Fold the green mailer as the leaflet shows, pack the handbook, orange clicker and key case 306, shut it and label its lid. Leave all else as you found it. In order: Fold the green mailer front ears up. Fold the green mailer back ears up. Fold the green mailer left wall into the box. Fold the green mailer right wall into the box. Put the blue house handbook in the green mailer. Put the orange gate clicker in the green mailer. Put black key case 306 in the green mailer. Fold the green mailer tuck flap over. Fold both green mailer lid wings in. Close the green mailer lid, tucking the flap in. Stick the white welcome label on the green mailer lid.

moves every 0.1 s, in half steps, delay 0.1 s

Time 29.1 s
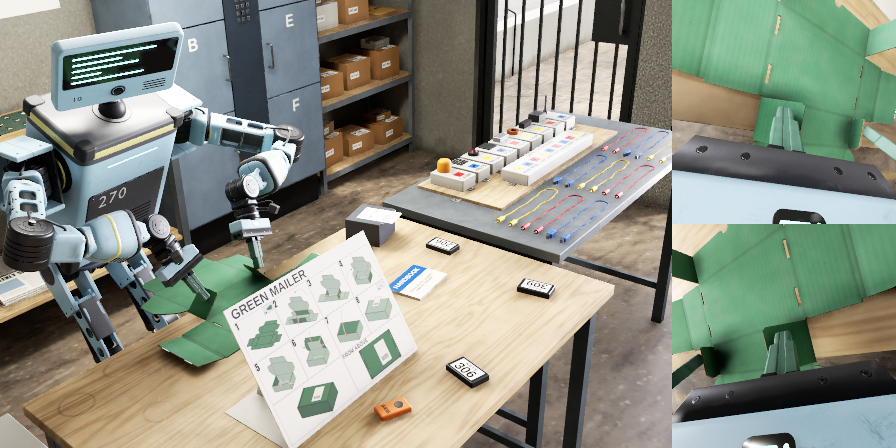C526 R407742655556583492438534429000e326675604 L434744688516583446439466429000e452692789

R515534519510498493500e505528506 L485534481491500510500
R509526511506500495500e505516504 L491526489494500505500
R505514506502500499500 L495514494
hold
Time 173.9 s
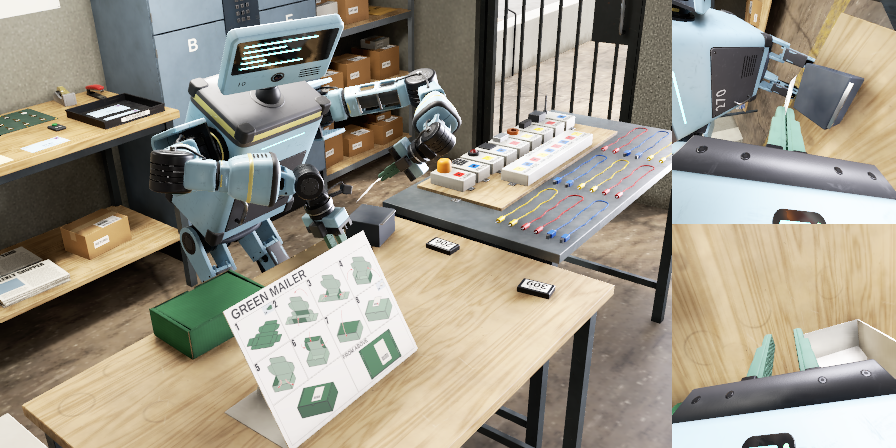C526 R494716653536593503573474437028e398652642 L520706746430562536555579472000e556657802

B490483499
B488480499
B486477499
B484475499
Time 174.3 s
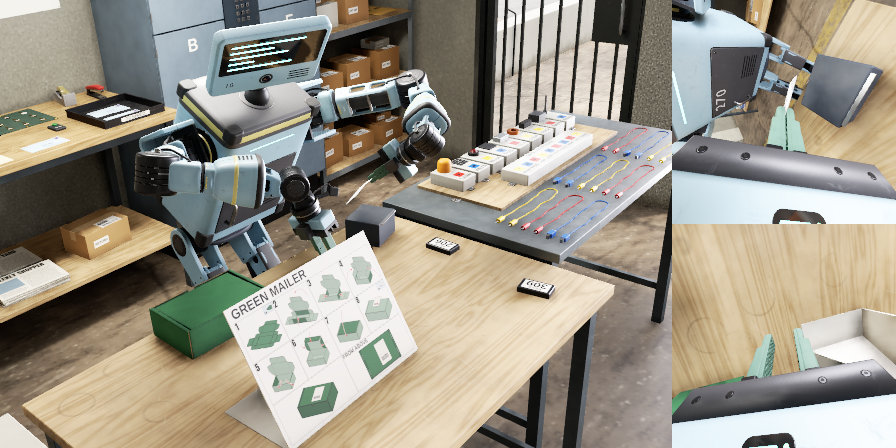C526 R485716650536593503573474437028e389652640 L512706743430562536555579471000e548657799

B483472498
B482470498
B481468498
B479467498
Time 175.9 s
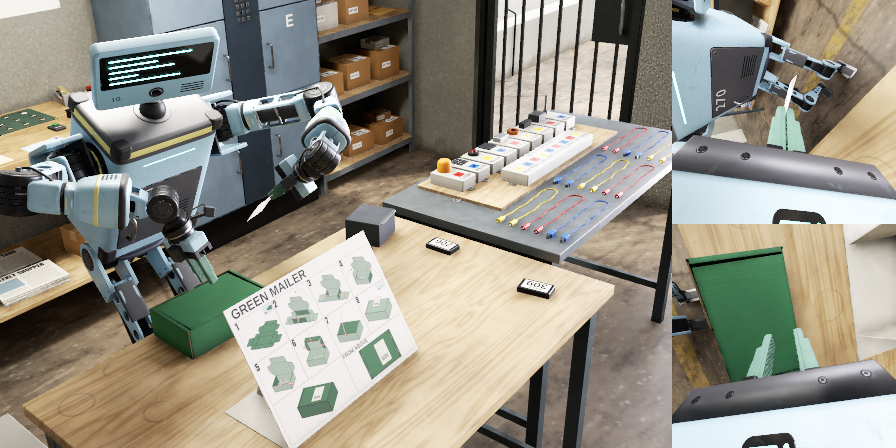C526 R413716629536593503571474435028e317652621 L442706722431562538554579470000e480657777

L500500500 B480467498
B481469498
B482471498
B483473498
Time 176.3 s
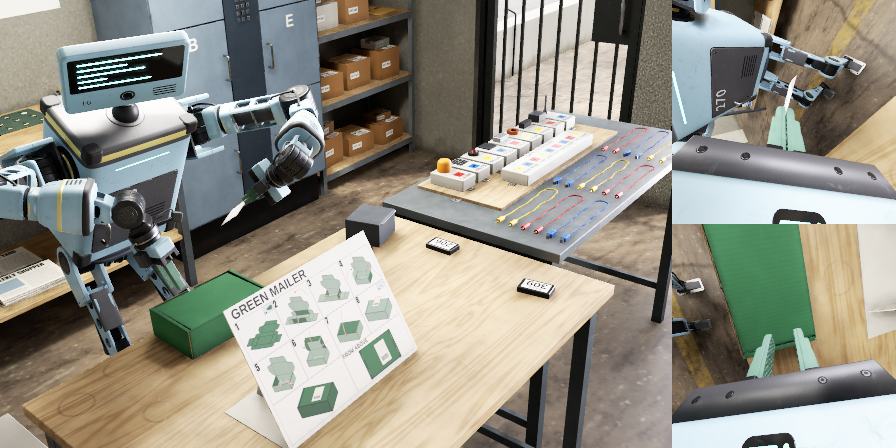C526 R395716624536593502571474435028e299652617 L425706717431562538554579470000e463657771

B485475499
B486478499
B488481499
B490484499
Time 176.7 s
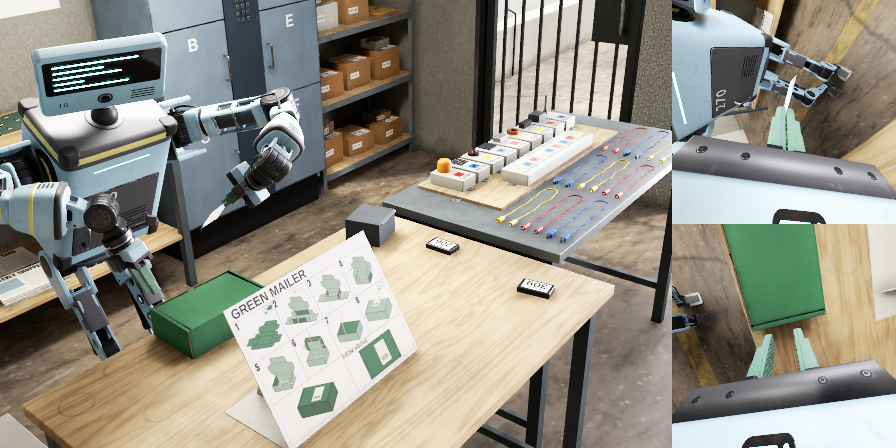C526 R382716621536593502571474434028e286652614 L412706713432562539554579470000e451657768

B492487499
B494490499
B496493500
B498496500
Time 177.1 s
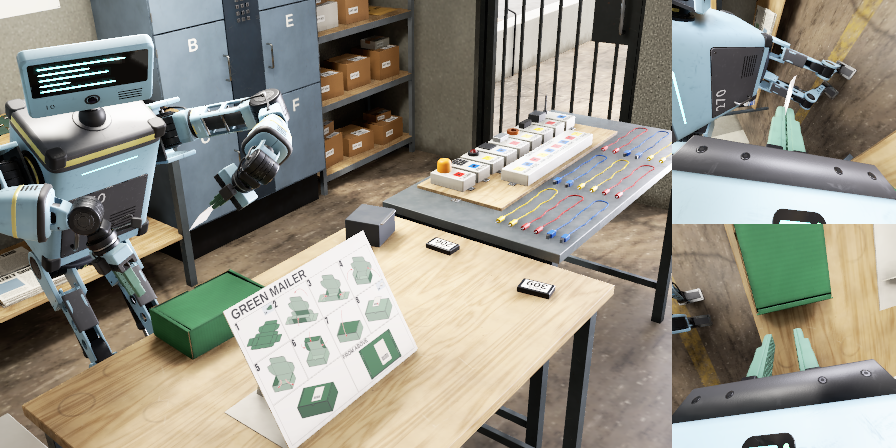C526 R375716619536593502571474434028e279652612 L405706711432562539554579469000e444657765

hold
hold
hold
hold
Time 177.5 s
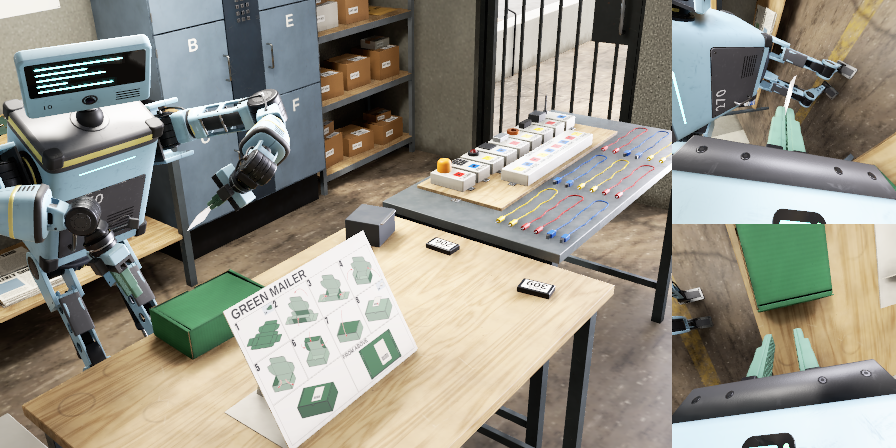C526 R374716619536593502571474434028e278652612 L404706711432562539554579469000e443657765

hold
R529508479515500504500 L500492485482514499500
R559516461531498509500 L502486471464530496500
R566518459535498508500 L504484466462532495500
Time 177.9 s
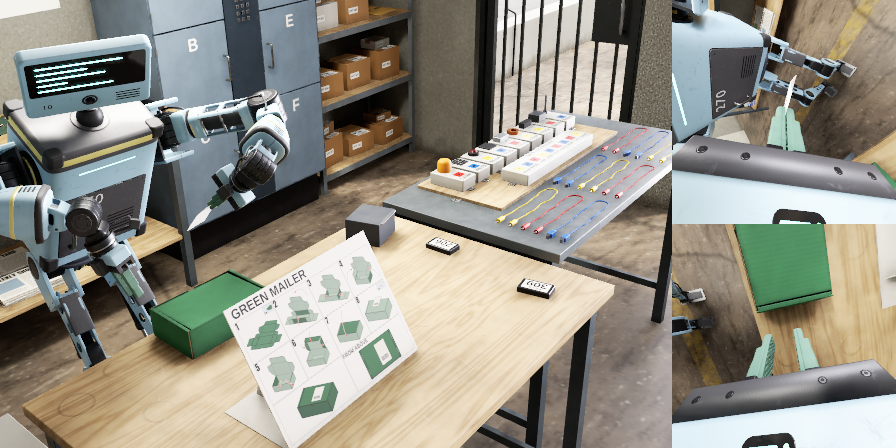C526 R376716617535594506571478433028e281654612 L404705710433564538553577463000e443657764

R557514462529498506500 L504486470466528496500
R549510466526498505500 L501486475468526497500
R533506478518500503500 L500486471464530496500
R513504491 L502484463458536494500
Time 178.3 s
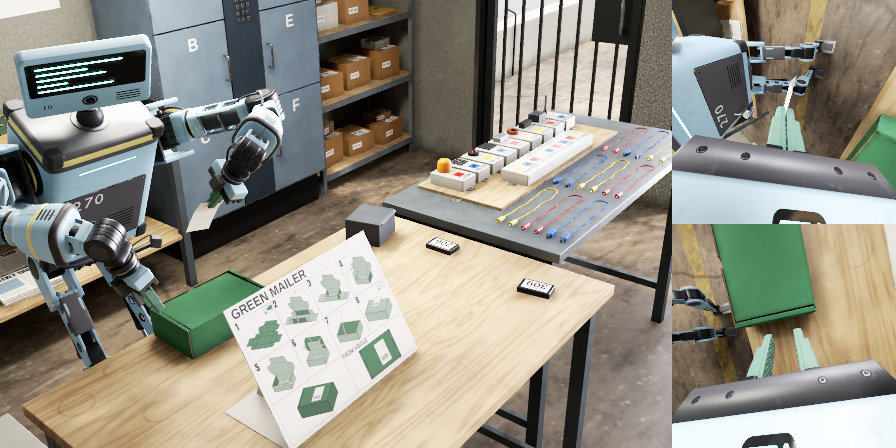C526 R389719609528591529573499432028e299663614 L405702703444576533543561433000e441654762

L501482459457540492500
L500482458457540492500
L500486456459542492500
L502490457462544489500
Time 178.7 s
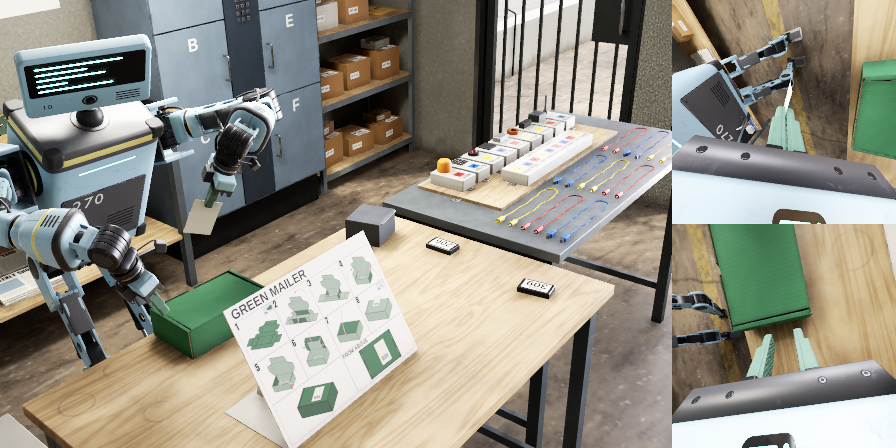C526 R391720608528591532573502431028e302665614 L405698694456587521521533408000e440653759

L501492454462544487500
L499492454465546486500
L501494454468548482500
L501496452468548480500e488486482
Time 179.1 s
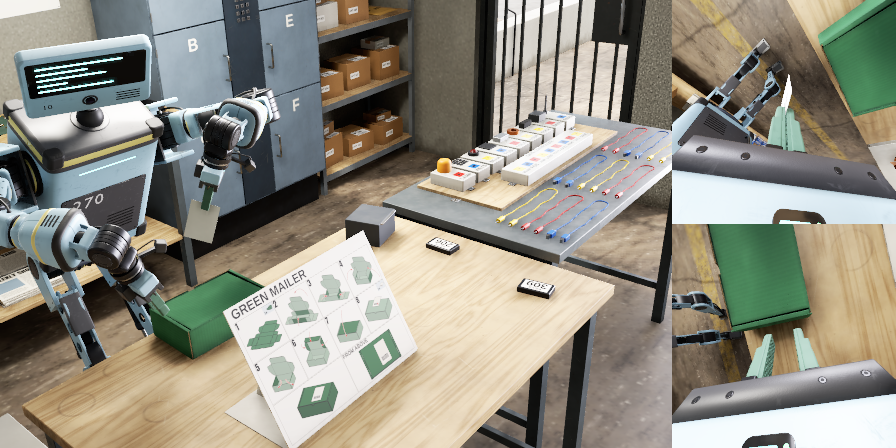C526 R391720608528591532573501431028e302664614 L406696684469595508489505401000e438652755

L499498452471548479500e487486480
L499498454473548478500
L499496452476548476500
L499496452479550473500
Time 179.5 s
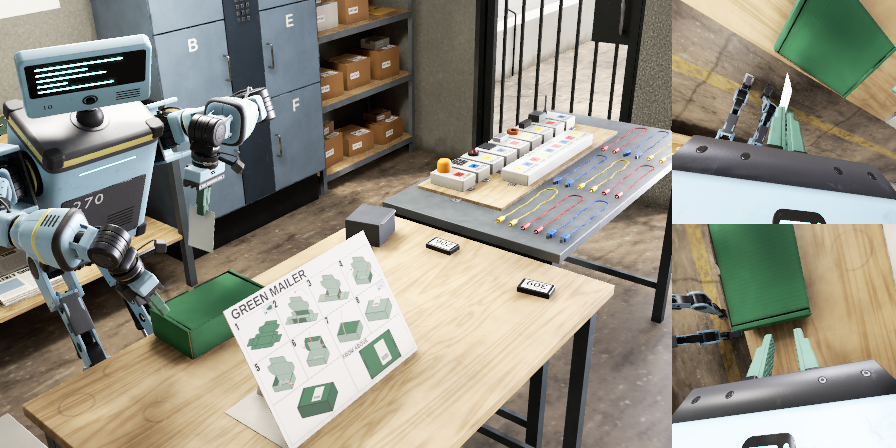C526 R391720608528591532573501431028e302664614 L405696674485599495453488412000e436650750

L499496452479550471500
L499496452482548470500
L499496452484548468500
L499498452487548467500
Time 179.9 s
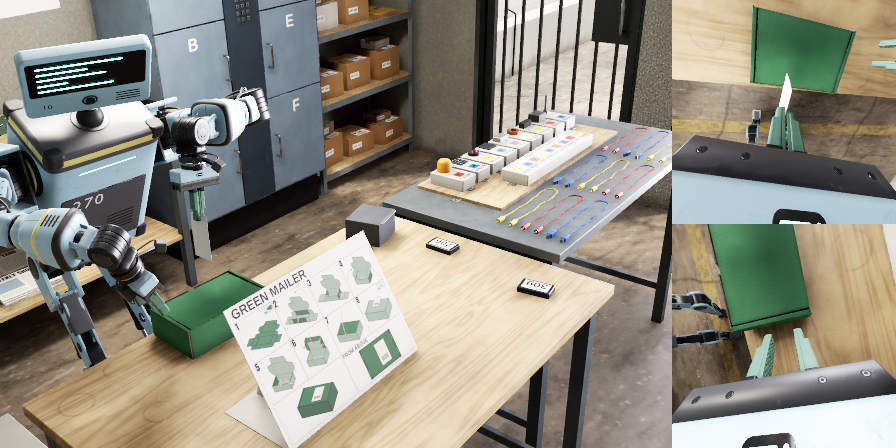C526 R391720608528591532573501431028e302664614 L405695663501598483422490438000e432648744

L501500454489548466500
L500500456490548464500
L499504460492546462500
L498508462495546461500
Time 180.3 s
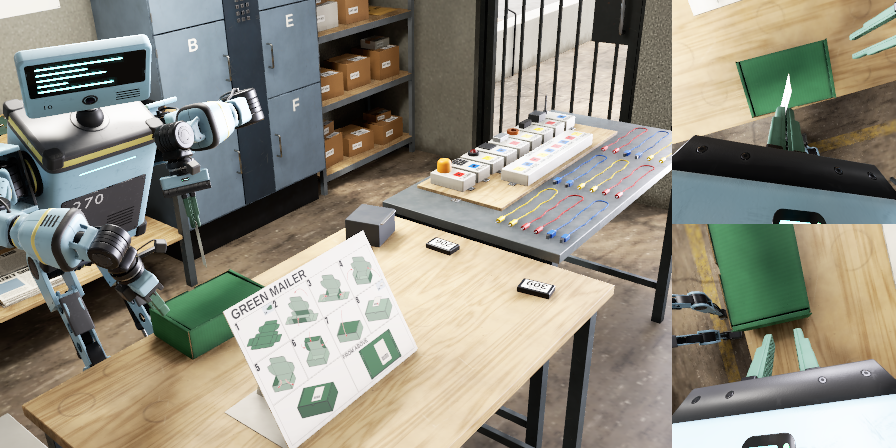C526 R391720608528591532573501431028e302664614 L405694653518594470405509471000e428647739

L497514466497544460500e482488482
L499518468500542458500
L499524473502542457500
L500530479503540455500
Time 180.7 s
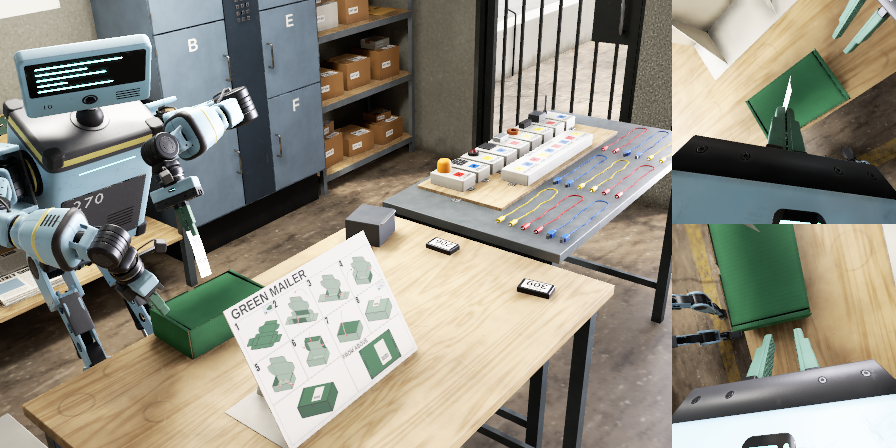C526 R391720608528591532573501431028e302664614 L405697645534585460408538504000e424645734

L499532481505538454500
L497534482507538454500
L497534482507538454500
L497534482505536454500
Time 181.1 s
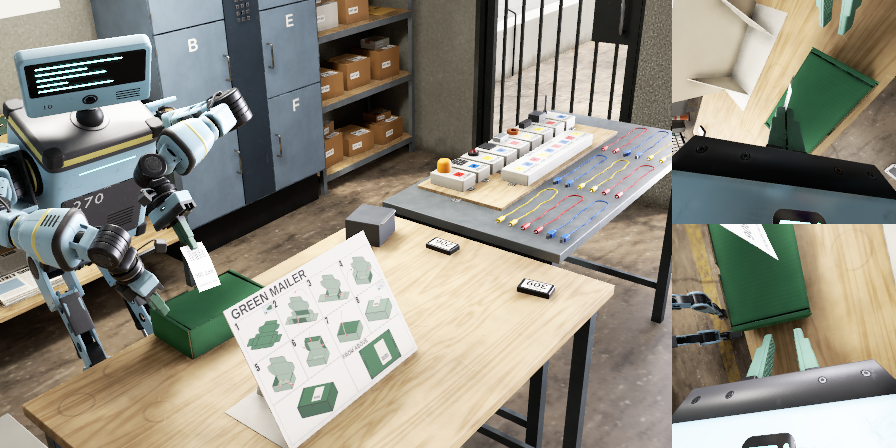C526 R391720608528591532573501431028e302664614 L404704641547573450431566531000e421645730

L499522489503524470500
hold
L502500501501500498500
L500500500
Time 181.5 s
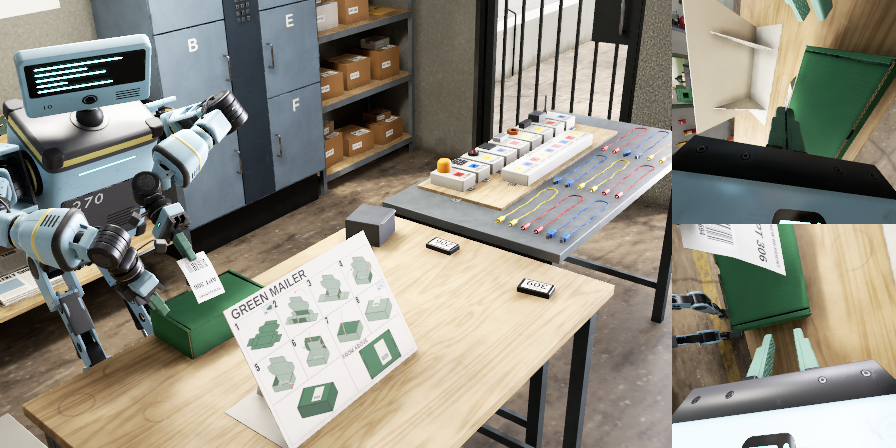C526 R391720608528591532573501431028e302664614 L404709638553563443454578543000e418646727

hold
hold
L502512499501498498500
L505526497499496496500
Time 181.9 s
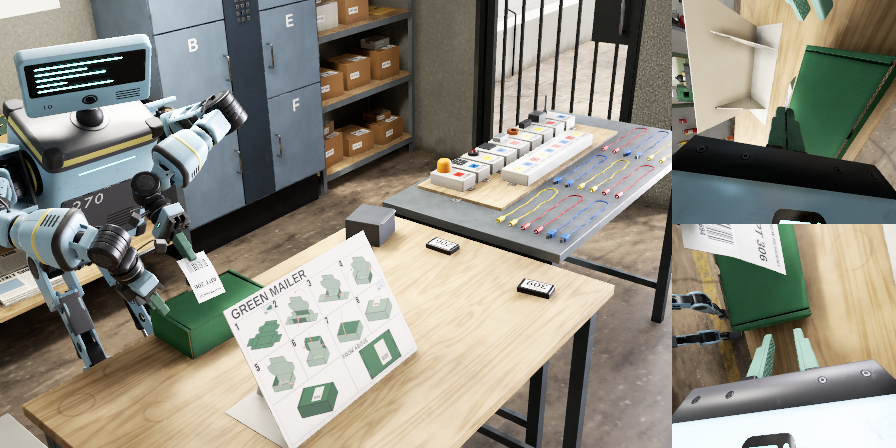C526 R391720608528591532573501431028e302664614 L404709638553563443455578543000e418646726

L507534498499496496500
L506534500502494494500e488512484
L501530502
L494528505
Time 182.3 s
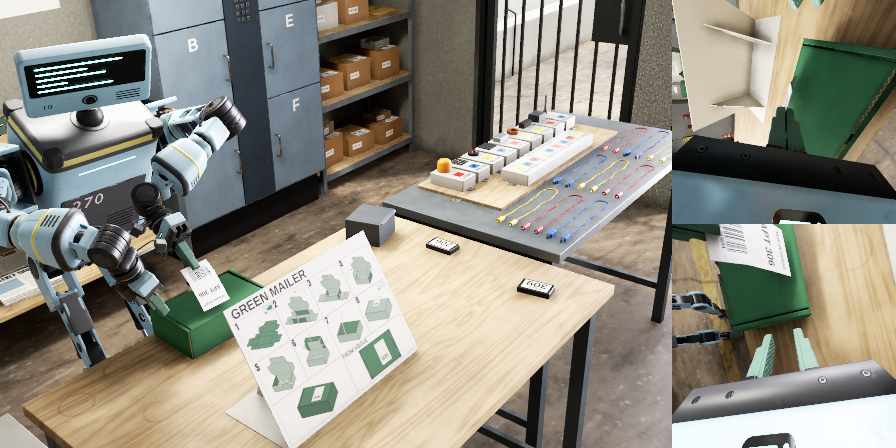C526 R391720608528591532573501431028e302664614 L405716638557561445456579542000e416649723

L491526508
R503500503 L488526511
R526508526 L488526513
R555520555499500498500 L488530513
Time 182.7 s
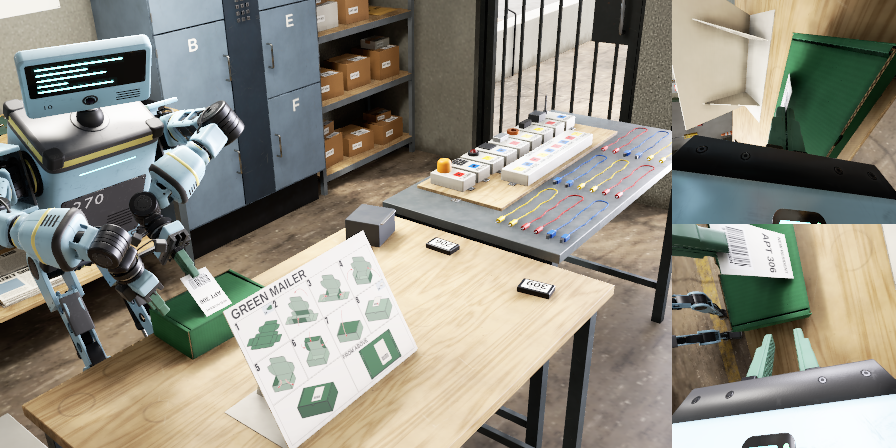C526 R391720608528591532573501431028e302664614 L403721640558561446456579542000e416652722

R573526573497500497500e556502522 L491532510
R577526574e562502530 L491534508
R571534570499500498500 L494532505
R564546566499500498500 L497530503
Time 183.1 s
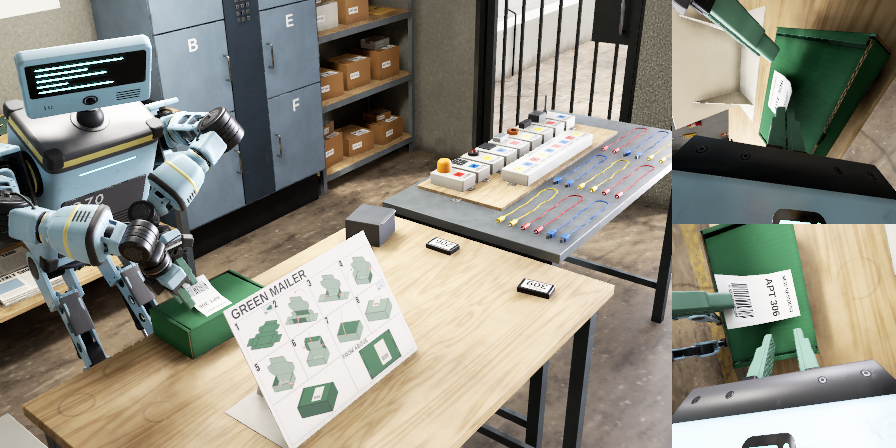C526 R405725622529591530573500431028e313665619 L401728642558561446456580542000e415656720

R542544541 L498520501
R516532515
R502516501
R498512501
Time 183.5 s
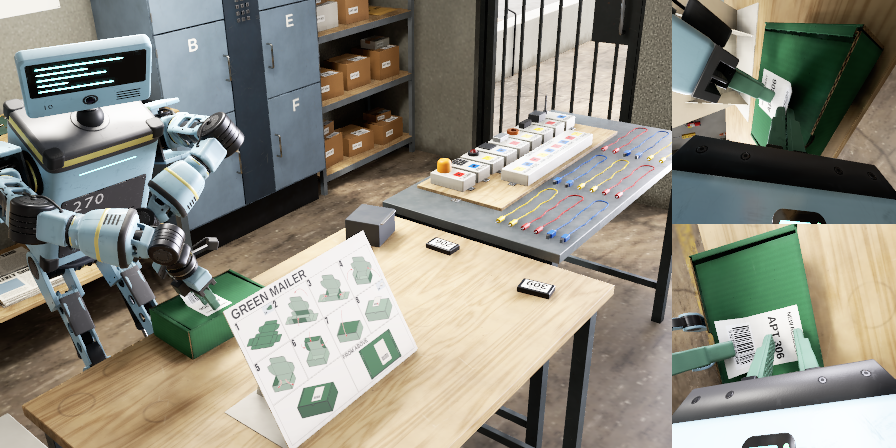C526 R414733631530590530573498431027e322670624 L401732642558561446456580542000e415658719

R498512501499500502500
hold
L500500500500500500514
L500498500
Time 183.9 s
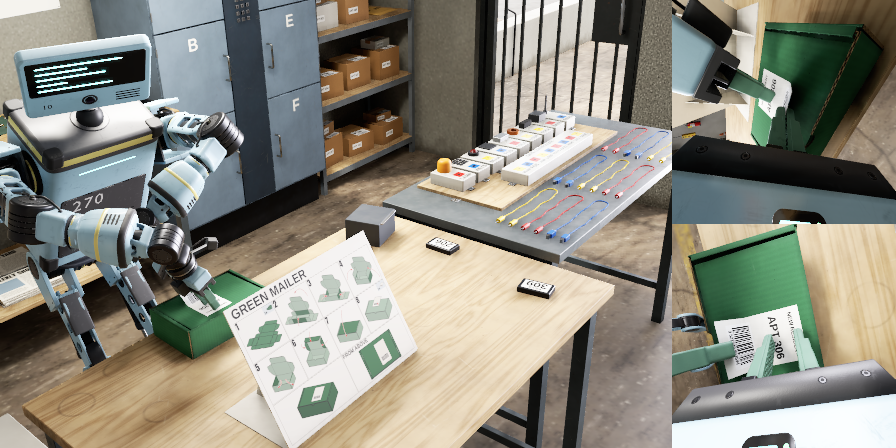C526 R414733632531590529572498431028e321670624 L401732642558561446456579542000e415659719

L498498501500500500500
L490486507
L480476519
L477464522
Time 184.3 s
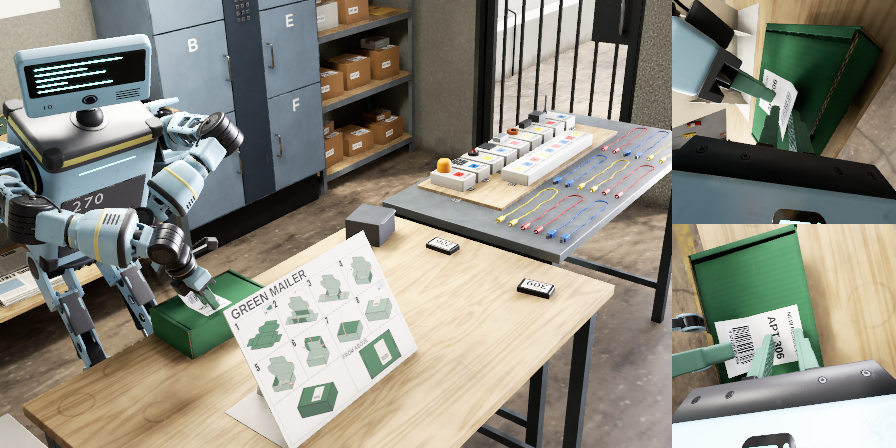C526 R414733632531590529572497431028e321670624 L400731643558560445456580542014e415658719

L477452522
L481436524e497450516
R498510501 L486422527501500502517
R485500515 L510432538508500509500
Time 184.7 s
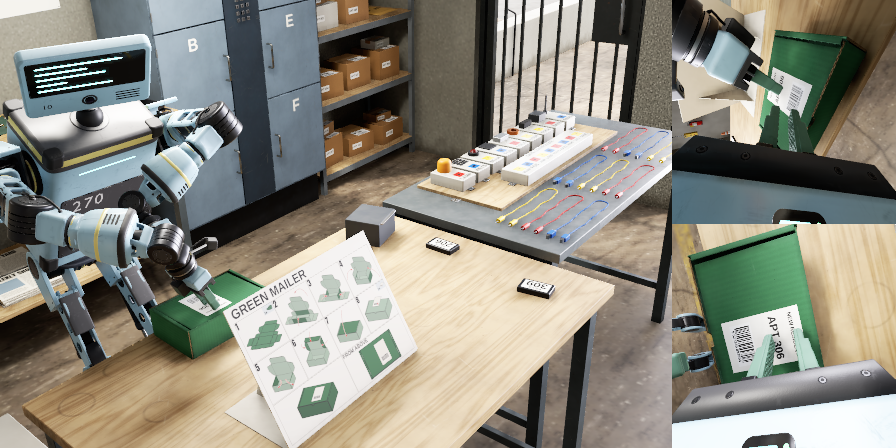C526 R414733632531590529572497431028e321670624 L395720648558560445456580541014e415650722

R469486529 L539456551515500515532
R463486535 L560472559516500517500
R466498532 L566478561518500518520e558482589
R477516521 L568482561517500520500e552486594
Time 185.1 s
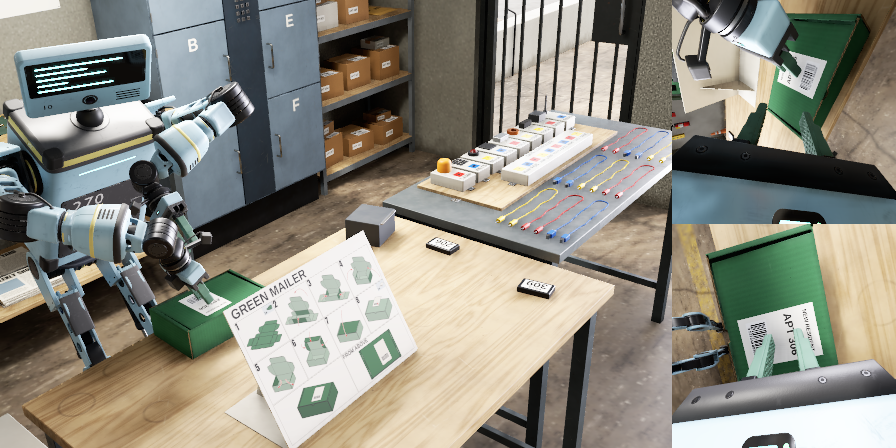C526 R409731637530591529572498431028e316666621 L402709659552570451449572548047e424642736

R490520507 L568482559517500520520e546490594
R497514503 L568484559517500520500
R498508501502500501503 L566484559517500520500
R494480498 L545490540513500512500
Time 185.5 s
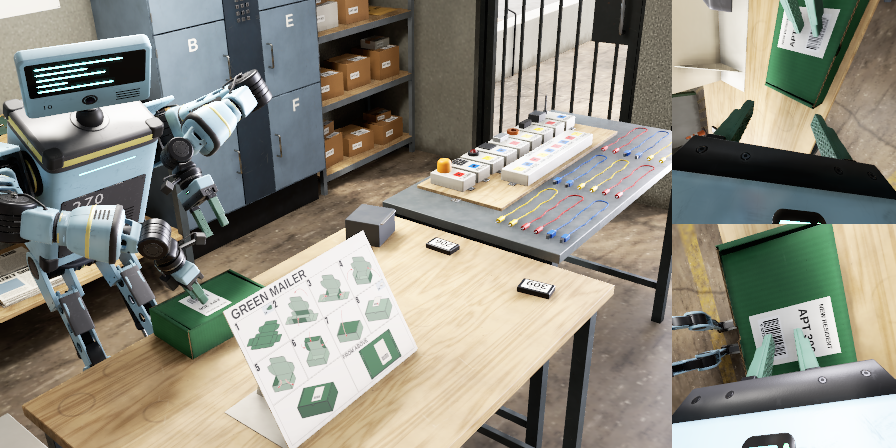C526 R406733639531591529572498431028e314666619 L416705672541582461440557557080e434640756

R488446490499500502512e482464497 L516496515
R467432476500500500500e464460488
R443448465502500501512e442470477
R431460457
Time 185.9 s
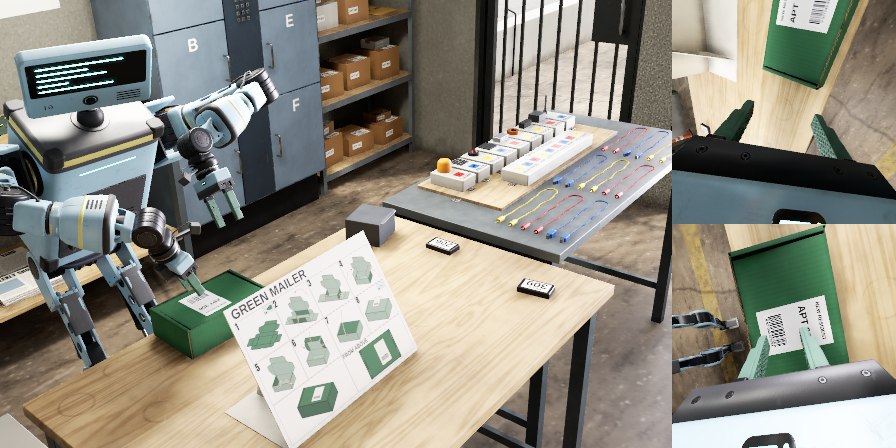C526 R403724637530591529572498431043e309661618 L422704677536587465437550560080e437641763

R432460453500500500513
R430464455
R432462455500498500512
R430464455
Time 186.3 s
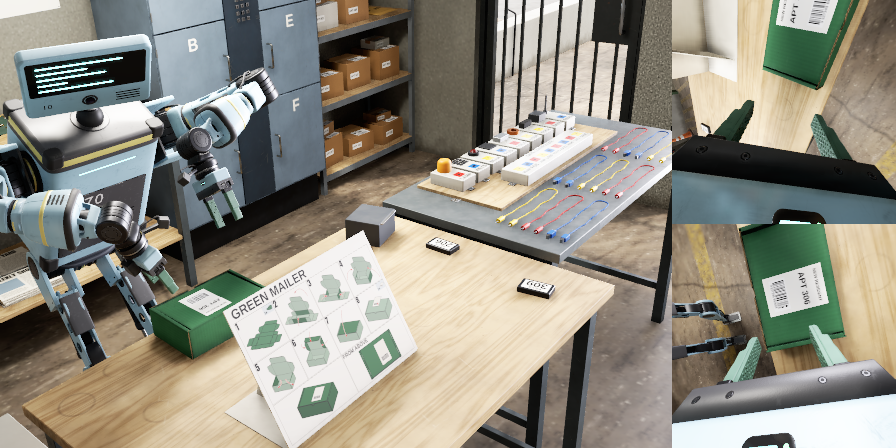C526 R387715627531591529572498431068e293657613 L422704677536587466437550560080e437641763

R432464455e437486494
R454476470
hold
hold
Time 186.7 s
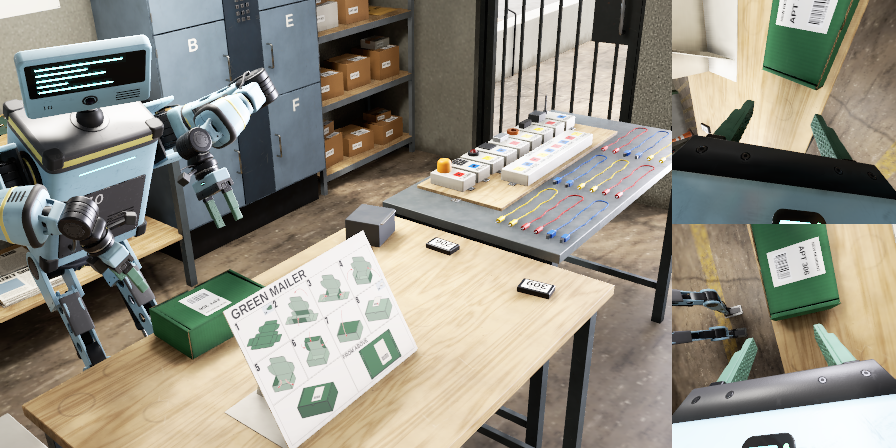C526 R374708618531591529573498431080e280655611 L422704677537586466437550560080e437641763

R502500501
hold
L500500500
hold
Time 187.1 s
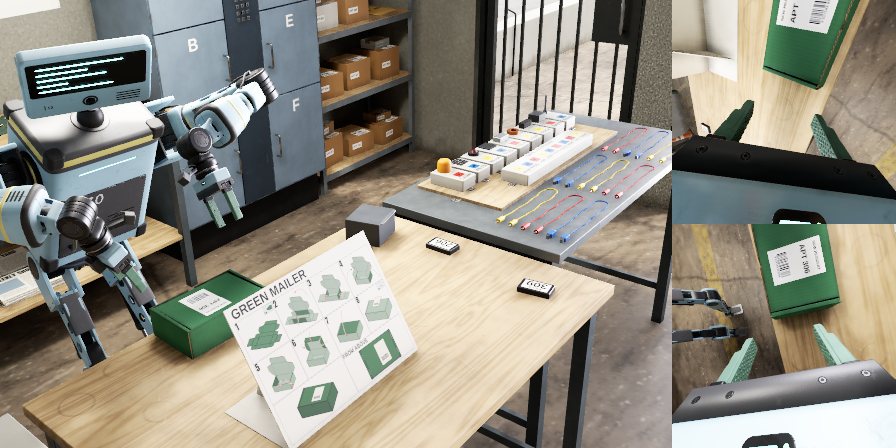C526 R374708618530591530573498431080e280655611 L422704677537586466437550560080e437641763

hold
hold
hold
hold
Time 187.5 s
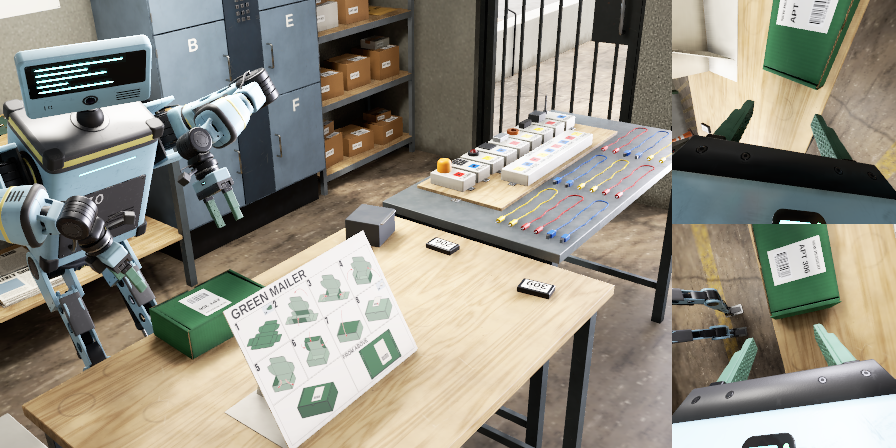C526 R374708618530591529573498431080e280655611 L422704677537586466437550560080e437641763

hold
hold
hold
hold
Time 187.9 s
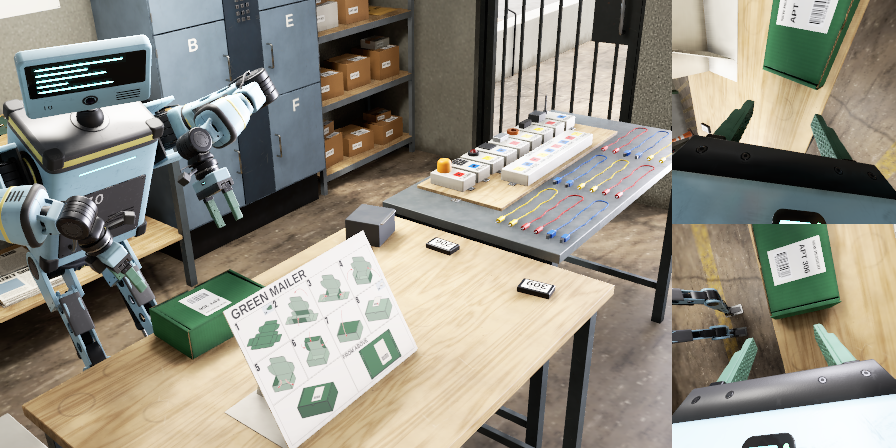C526 R374708618530591529573498431080e280655611 L422704677537586466437550560080e437641763

done
